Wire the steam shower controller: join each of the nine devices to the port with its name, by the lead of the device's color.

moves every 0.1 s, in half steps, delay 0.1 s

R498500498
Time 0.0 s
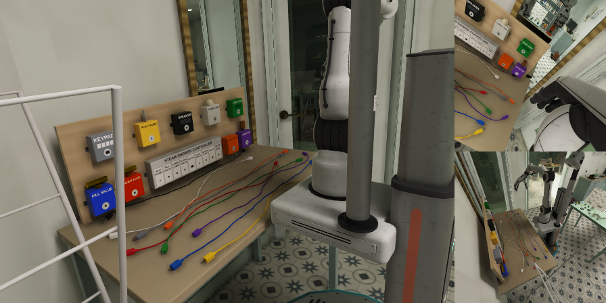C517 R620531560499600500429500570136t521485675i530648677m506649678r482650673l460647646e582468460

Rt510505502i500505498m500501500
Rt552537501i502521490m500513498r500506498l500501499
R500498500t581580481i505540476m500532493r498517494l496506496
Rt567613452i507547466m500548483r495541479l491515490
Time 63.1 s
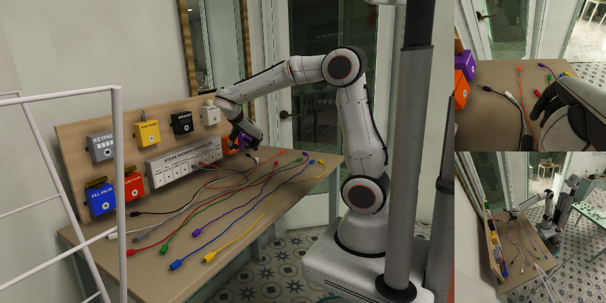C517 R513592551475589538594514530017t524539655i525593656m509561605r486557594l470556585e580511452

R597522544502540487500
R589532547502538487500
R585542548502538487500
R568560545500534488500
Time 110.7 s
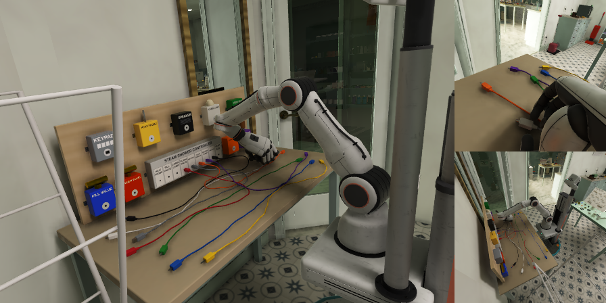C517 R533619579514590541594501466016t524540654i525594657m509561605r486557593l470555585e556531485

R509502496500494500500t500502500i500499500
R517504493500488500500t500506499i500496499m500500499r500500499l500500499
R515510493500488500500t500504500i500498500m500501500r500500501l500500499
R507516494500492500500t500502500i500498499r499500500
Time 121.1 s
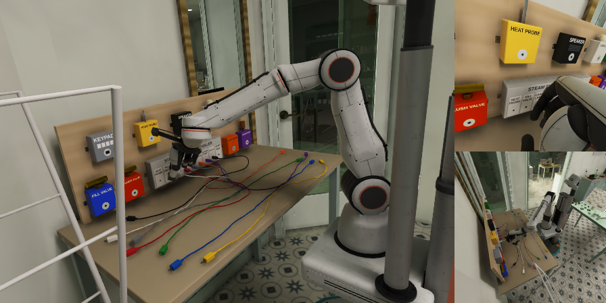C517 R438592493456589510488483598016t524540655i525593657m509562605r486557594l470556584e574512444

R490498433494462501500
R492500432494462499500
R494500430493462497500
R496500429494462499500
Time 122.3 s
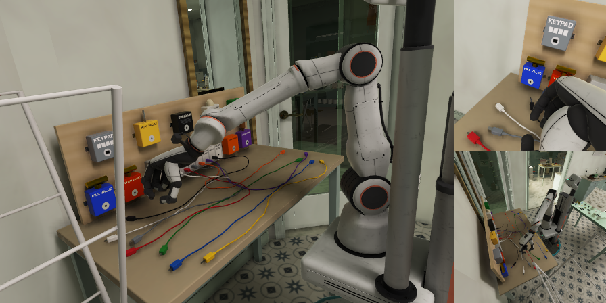C517 R438597445471591469418494557016t524540655i525593657m509562605r486557594l470556584e583510443

R519522435495462495500
R524524436495462495500
R525532442495464495500
R527546443495466495500
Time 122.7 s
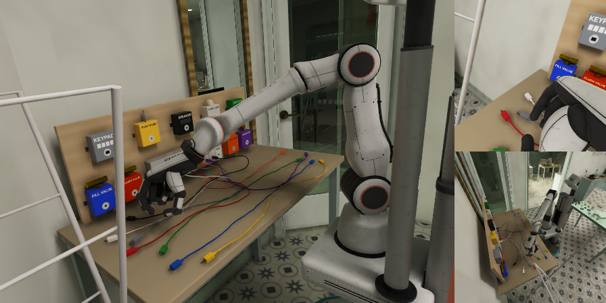C517 R442602430484591461405497532016t524540655i525593657m509562605r486557594l470556584e581511443

R522556457497472496500
R513554475498484498500
R508540490
hold
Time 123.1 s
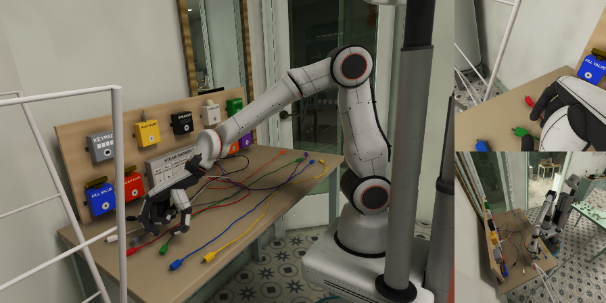C517 R446613422493591458401500516016t524540655i525593657m509562605r486557594l470556584e576511443

R502502502
hold
hold
hold
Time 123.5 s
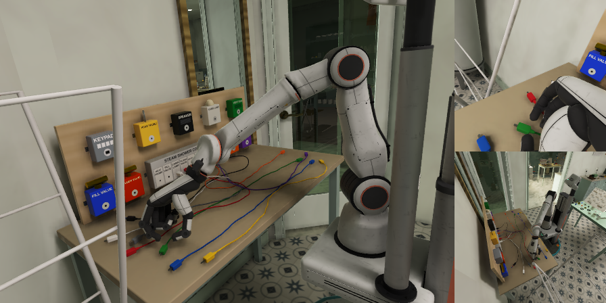C517 R446615422493590458401500516016t524540655i525593657m509562605r486557594l470556584e576511443

hold
R500498500
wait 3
R496508503t501501500i500499500
R493518504t501505498i501495498m500500498r500500499l500500499
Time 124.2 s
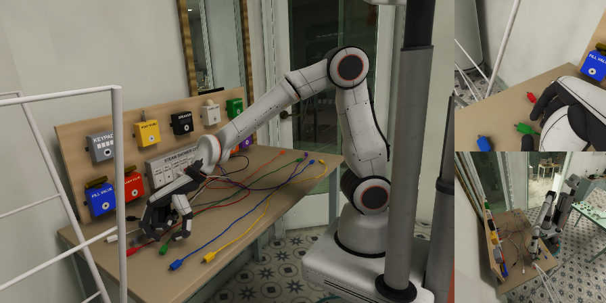C517 R446615422493590458401500516016t524540655i525593657m509562605r486557594l470556584e575512443

R492522502t500503500i500498500m499500500r499500500l500500501
R494522501t500503499i500497499r500500499l501500500
R496520503t501507498i501493497m500500497r500501496l501500497
R500516502t500498500i500499500m500500501r500500501l500500501
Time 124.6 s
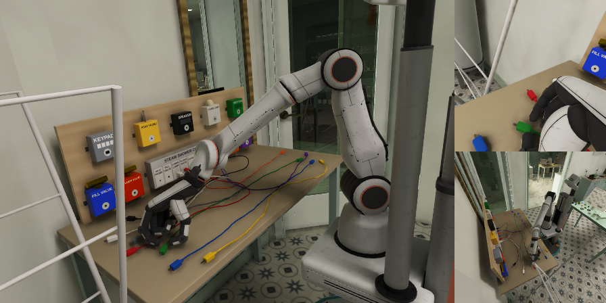C517 R444620422493590458401500516009t525545654i525589656m508561605r486557593l470556584e571513444

R502508502t500503499i500496499m500501499r500500499l500500499
R502502500t499497502i499502502m500501502r500500502l500500502
Rr500500501
Rm500500502
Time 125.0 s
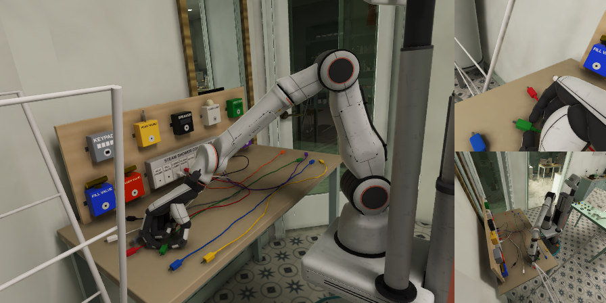C517 R444621423493590458401500516008t524546654i525588656m509562604r486557593l470556584e570513444

Rt500502501i500498501
Rt500504501i501496501
Ri501495500
Rt499504500i500495500
Ri500495500
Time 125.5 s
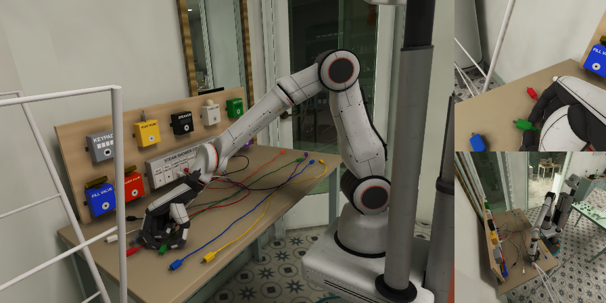C517 R444621423493590458401500516003t525549654i526584657m509562605r486557594l470556585e570513444

Rt500502498i500496498m500500499r500500499l501500499
Rt501507496i502492495m500500496r500500496l501500496
Rt501511494i502489493m500500495
Rm500500495r500500496l501501496
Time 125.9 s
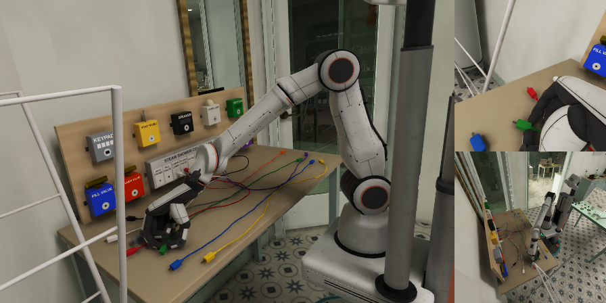C517 R444622422493590458401500516000t525550653i526582656m509562602r486557591l470556582e570513444

Rt501512496i502489495m500500495r500500496l501501496
Rm500500496r500501496
Rm500500496r500501496l500501497
Ri502488494m500500496r500501496l500501497
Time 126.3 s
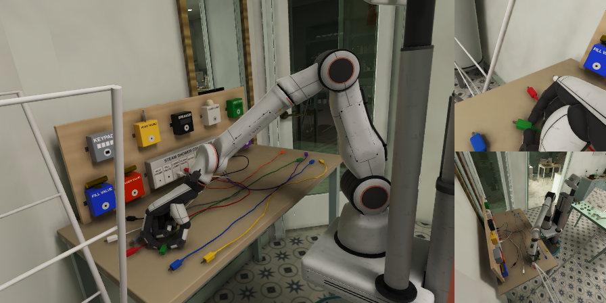C517 R444622422493590458401500516000t525551654i526582656m509562596r486557586l470557577e570513444

Rm500500496r500501496l500501497
R502496502m500501496r499501496l500501497
R503482504
R504462509498502500500t501509496i502490495m500502498r499502498l500501498
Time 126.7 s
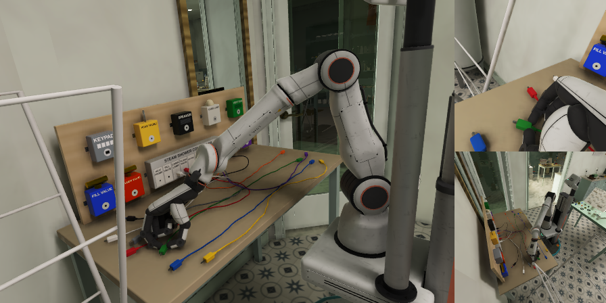C517 R444621423493590458401500516000t525551654i526582656m509562591r486559581l469559573e571513444

R509448533500510500500t501508497i501491496m500502498
R513444556500518498500t501506497i501492496r500502499
R517452574499526496500t501505498i501494497r500502499
R517466582499534496500t501507497i501492496
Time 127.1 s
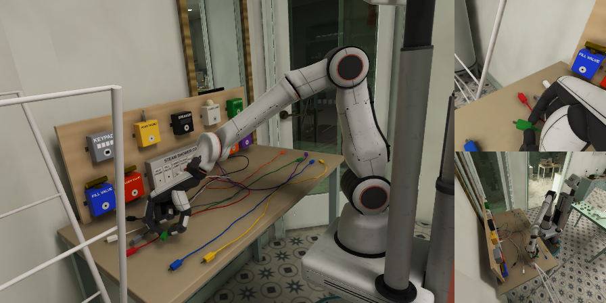C517 R446611431490590458403501526001t525550654i526582656m509565589r486560579l469559572e580511444

R520476588499536496500t501508497i502491496
R522480589499536496500t501510496i502490495
R523484591501536496500t501511495i502489494
R525486591501538496500i502488494
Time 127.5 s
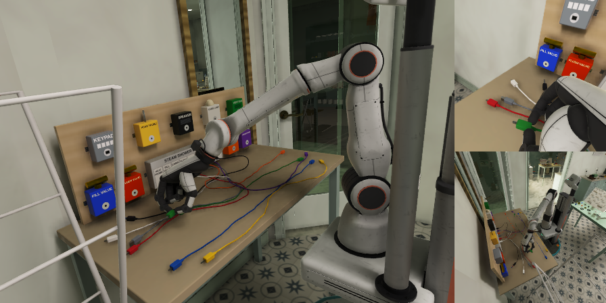C517 R450606450481590460414504550001t525551654i526582656m509565588r486561579l469559572e587510443

R529488592501538496500t502512495
R531492592499538496500
R531492592499538496500
R533494591499538496500
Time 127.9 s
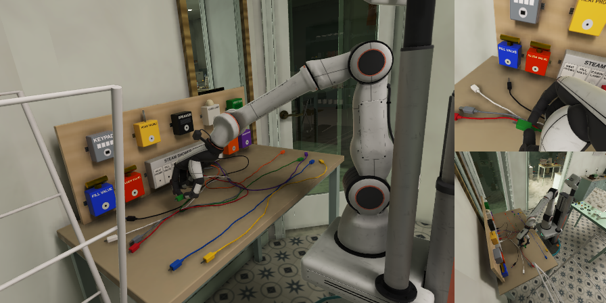C517 R455604469472590465431507572001t525551654i526582656m509565588r486561579l469559572e592510443

R535494591499538496500
R535496591499538496500
R537496591499538496500
R538498588499538496500
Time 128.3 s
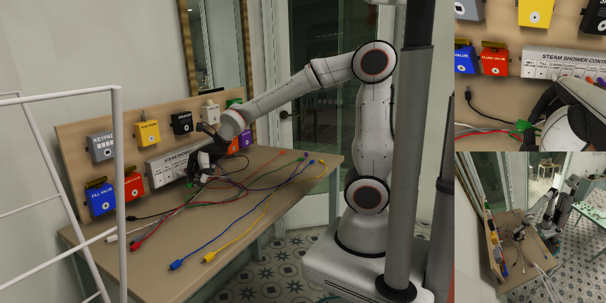C517 R462602489465589472454510588001t525551654i526582656m509565588r486561579l469559572e594510442

R540498588499538496500
R540498586499538496500
R542500585500538498500
R543502583500538498500
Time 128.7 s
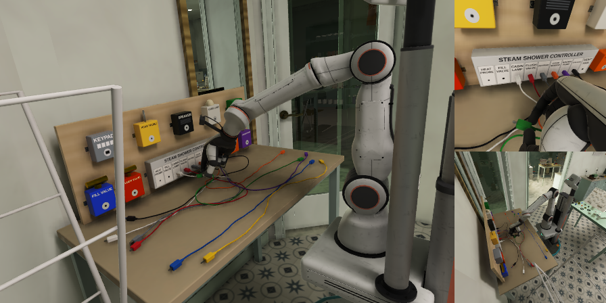C517 R470602508460589480481513597001t525551654i526582656m509565588r486561579l469559572e593510442

R543502583497538496500
R543502581497538496500
R543502581498538498500
R543504579498538498500
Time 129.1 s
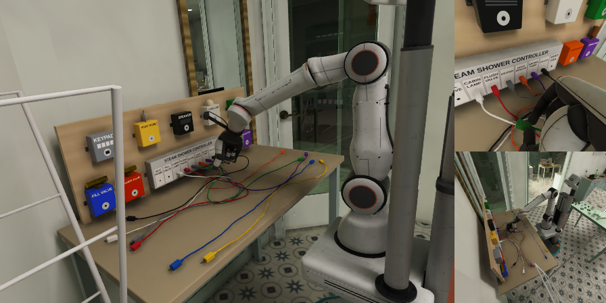C517 R479602526456589489508516598001t525551654i526582656m509565588r486561579l469559572e590510444

R542506577498538498500
R542506577500540498500
R540506576500540500500
R538508576498538500500
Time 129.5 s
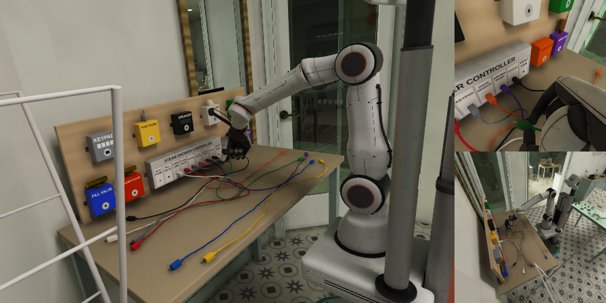C517 R488603543454589500535518592001t525551654i526582656m509565588r486561579l469559572e585510449

R535510574498538500500
R531512573498538500500
R521514575498536500500
R508518580498530500500
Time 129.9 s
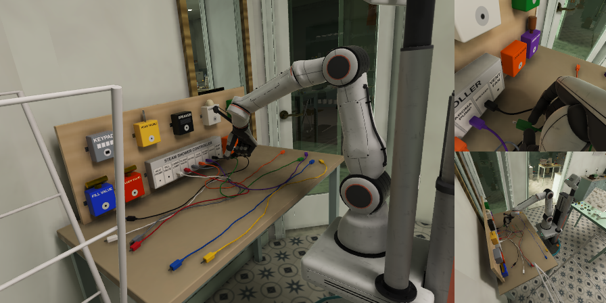C517 R495605560455589510559521578001t525551654i526582656m509565588r486561579l469559572e578512457

R491518565500518500500
R481514547
R484506524
hold
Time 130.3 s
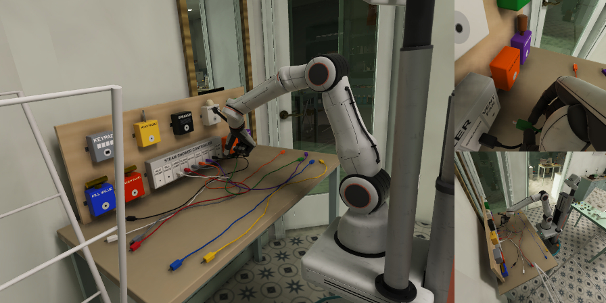C517 R493609573456589514567521571001t525551654i526582656m509565588r486561579l469559572e570516466

Rt501511496i502489495
Rt500507498i501493497
Rt500505498i501494497
Ri501494497
